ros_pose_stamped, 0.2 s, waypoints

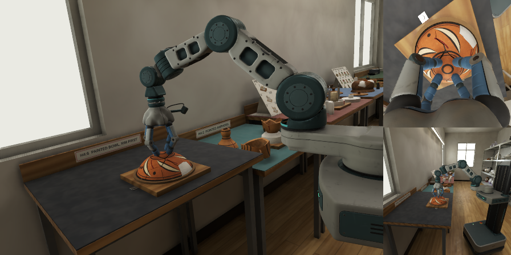R 690 -57 99, 0 2 -100, 9 100 2, 37, tips 0 -28 156, 30 0 156, 0 29 156, -30 0 156. Base. Camera 155 677 371, 47 -85 -22, -88 -46 -11
pose: {position: {x: 0.6899, y: -0.0569, z: 0.0991}, orientation: {x: 0.043, y: 0.999, z: 0.011, w: 0.001}}
gripper: {position: 0.0375}
thumb: {thumb_x: 0.0000, thumb_y: -0.0278, thumb_z: 0.1559}
index: {index_x: 0.0301, index_y: 0.0000, index_z: 0.1560}
middle: {middle_x: 0.0000, middle_y: 0.0286, middle_z: 0.1557}
ring: {ring_x: -0.0295, ring_y: 0.0000, ring_z: 0.1562}
base: {forward: 0.0000, left: 0.0000, turn_left: 0.000}

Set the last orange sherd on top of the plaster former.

pose: {position: {x: 0.6901, y: -0.0568, z: 0.0988}, orientation: {x: 0.043, y: 0.999, z: 0.011, w: 0.001}}
gripper: {position: 0.0227}
thumb: {thumb_x: 0.0000, thumb_y: -0.0189, thumb_z: 0.1522}
index: {index_x: 0.0131, index_y: 0.0000, index_z: 0.1490}
middle: {middle_x: 0.0000, middle_y: 0.0127, middle_z: 0.1487}
ring: {ring_x: -0.0126, ring_y: 0.0000, ring_z: 0.1492}
base: {forward: -0.0001, left: 0.0000, turn_left: 0.000}
